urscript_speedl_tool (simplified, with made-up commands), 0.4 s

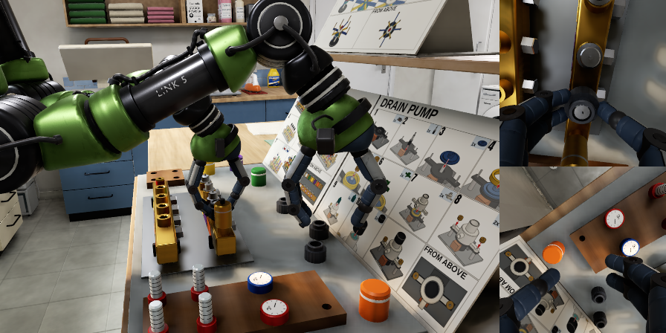R 101 214 474, 0 100 0, -97 0 24, 50, tips 0 -34 145, 12 33 147, -12 33 146. L -66 286 690, -1 100 0, 96 1 28, 27, tips 0 23 145, 12 -21 146, -12 -22 146. Base. Camera 377, -1 30 95, 100 2 0

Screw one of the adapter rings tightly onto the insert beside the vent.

right: speedl(in_tool([0.000, 0.000, 0.000, 0.00, 0.00, 0.00]), a=5)
right: rq_move(154)
right: set_thumb([0.000, 0.000, 0.000])
right: set_index([0.000, 0.000, 0.000])
right: set_middle([0.000, 0.000, 0.000])
left: speedl(in_tool([-0.001, 0.000, 0.001, 0.00, 0.00, 0.01]), a=5)
left: rq_move(191)
left: set_thumb([0.000, 0.063, 0.023])
left: set_index([0.000, -0.046, 0.014])
left: set_middle([0.000, -0.048, 0.014])
set_base([0.000, 0.000, 0.000])
